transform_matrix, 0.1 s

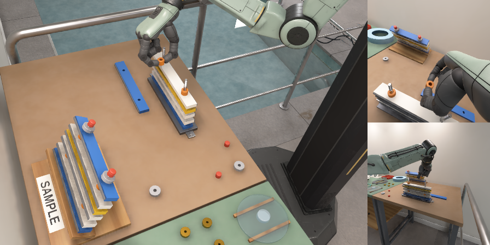R 584 -71 164, -10 35 -93, 95 31 1, 6, tips 23 37 128, 25 71 130, 8 54 76, -14 51 68. Base. Camera 733 692 812, -20 -63 -75, -98 20 9
matrix: -0.289 0.952 -0.103 0.584 0.886 0.307 0.347 -0.071 0.362 0.008 -0.932 0.164; gripper: 0.006; thumb: 0.023 0.037 0.128; index: 0.025 0.071 0.130; middle: 0.008 0.054 0.076; ring: -0.014 0.051 0.068
base: 0.000 0.000 0.000

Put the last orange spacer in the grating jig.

matrix: -0.254 0.962 -0.099 0.568 0.893 0.273 0.359 -0.118 0.372 0.003 -0.928 0.180; gripper: 0.000; thumb: 0.023 0.042 0.127; index: 0.025 0.066 0.128; middle: 0.008 0.054 0.077; ring: -0.014 0.052 0.068
